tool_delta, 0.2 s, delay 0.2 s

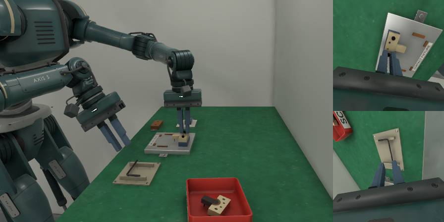R -123 259 756, 50 86 -9, -85 50 16, 18. L 44 282 941, 2 100 0, -99 2 15, 7. Base. Camera 336, -1 23 97, 100 4 0

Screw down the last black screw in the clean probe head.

R500500500 L499499501500499600493 B500500500
